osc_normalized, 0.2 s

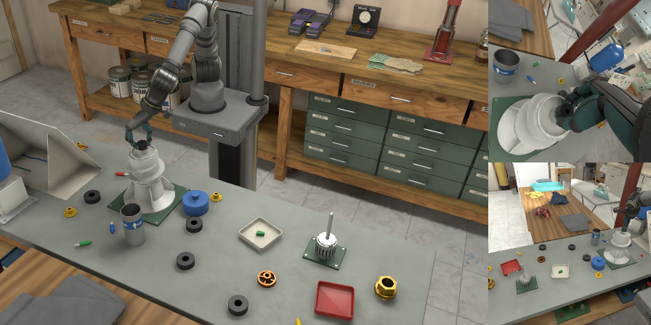R 501 23 228, -7 7 -100, 64 -76 -10, 21, tips 12 22 105, 21 55 106, 5 55 105. Base. Camera 1407 797 1014, -73 -34 -60, -44 90 2

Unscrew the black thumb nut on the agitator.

[0.002, 0.001, -0.001, 0.004, -0.003, 0.570, 0.83, 0.000, 0.000, 0.000, 0.000, 0.000, 0.000, 0.000, 0.000, 0.000, 0.000, 0.000, 0.000]
